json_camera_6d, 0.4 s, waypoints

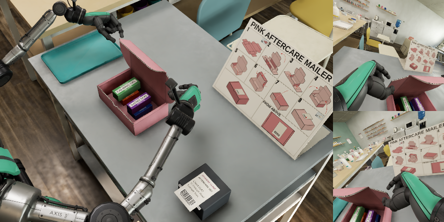R 32 -68 1197, -46 -21 87, 84 -41 35, 13, tips 15 27 124, 15 67 125, 7 43 74, -10 41 66, -21 40 59. L -184 -273 1363, 60 80 5, -70 55 -45, 11, tips 15 -29 124, 15 -67 125, 6 -43 74, -10 -40 66, -22 -39 60. Base. Camera 1895, 0 -63 -78
{"right": {"position": [0.032, -0.068, 1.197], "rotation": [-0.280, -0.889, -0.362, 0.845, -0.407, 0.347], "gripper": 0.013, "thumb": [0.015, 0.027, 0.124], "index": [0.015, 0.067, 0.125], "middle": [0.007, 0.043, 0.074], "ring": [-0.010, 0.041, 0.066], "little": [-0.021, 0.040, 0.059]}, "left": {"position": [-0.184, -0.273, 1.363], "rotation": [0.381, -0.234, -0.894, -0.705, 0.552, -0.445], "gripper": 0.011, "thumb": [0.015, -0.029, 0.124], "index": [0.015, -0.067, 0.125], "middle": [0.006, -0.043, 0.074], "ring": [-0.010, -0.040, 0.066], "little": [-0.022, -0.039, 0.060]}, "base": [0.000, 0.000, 0.000]}

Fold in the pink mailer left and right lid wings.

{"right": {"position": [0.026, -0.070, 1.211], "rotation": [-0.306, -0.874, -0.377, 0.825, -0.441, 0.353], "gripper": 0.004, "thumb": [0.015, 0.033, 0.124], "index": [0.016, 0.059, 0.125], "middle": [0.007, 0.043, 0.074], "ring": [-0.010, 0.041, 0.065], "little": [-0.022, 0.040, 0.058]}, "left": {"position": [-0.171, -0.259, 1.364], "rotation": [0.372, -0.227, -0.900, -0.713, 0.551, -0.434], "gripper": 0.001, "thumb": [0.015, -0.035, 0.124], "index": [0.016, -0.058, 0.126], "middle": [0.006, -0.044, 0.074], "ring": [-0.010, -0.040, 0.067], "little": [-0.021, -0.039, 0.059]}, "base": [0.000, 0.000, 0.000]}
